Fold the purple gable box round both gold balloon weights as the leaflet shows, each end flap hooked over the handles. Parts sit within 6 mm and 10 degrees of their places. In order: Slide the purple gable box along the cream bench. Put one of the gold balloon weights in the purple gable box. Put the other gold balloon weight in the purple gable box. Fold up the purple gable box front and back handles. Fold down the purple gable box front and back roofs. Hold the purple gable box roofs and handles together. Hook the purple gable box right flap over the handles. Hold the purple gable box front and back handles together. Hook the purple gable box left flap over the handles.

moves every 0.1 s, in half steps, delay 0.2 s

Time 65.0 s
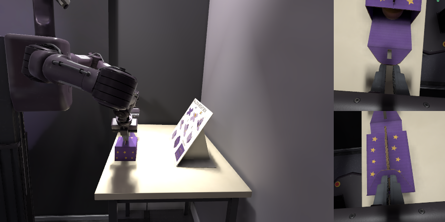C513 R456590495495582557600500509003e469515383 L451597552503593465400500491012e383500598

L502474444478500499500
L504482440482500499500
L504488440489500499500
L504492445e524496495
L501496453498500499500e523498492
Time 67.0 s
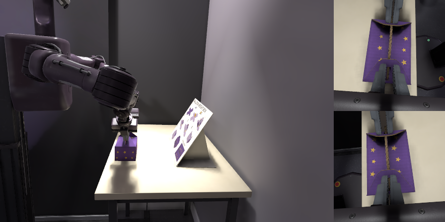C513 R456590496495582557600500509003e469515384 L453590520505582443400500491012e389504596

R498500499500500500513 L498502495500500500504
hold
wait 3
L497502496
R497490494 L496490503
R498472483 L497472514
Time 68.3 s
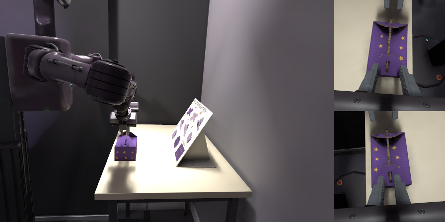C513 R456579490495582557600500509020e466510377 L452580525505582443400500491044e383500598

R491474488 L490474510
L499496502
hold
hold
hold
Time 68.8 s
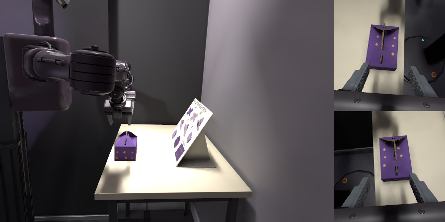C513 R452568484495582557600500509070e461505370 L447568531505582443400500491070e375497599

hold
hold
hold
hold
hold
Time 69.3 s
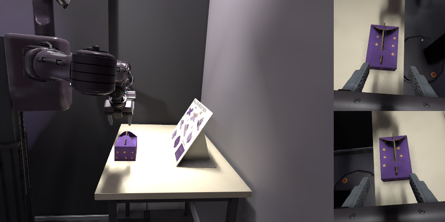C513 R452568484495582557600500509070e461505370 L447568530505582443400500491070e375497599

hold
hold
hold
hold
hold
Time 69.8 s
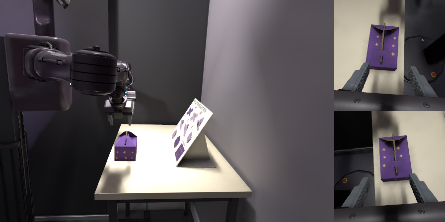C513 R452568484495582557600500509070e461505370 L448568530505582443400500491070e375497599

hold
hold
hold
hold
hold
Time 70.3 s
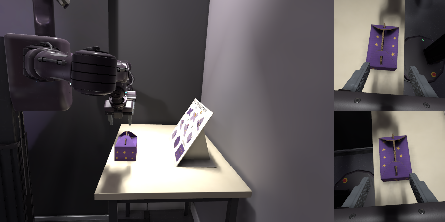C513 R452568484495582557600500509070e461505370 L448568530505582443400500491070e375497599

done
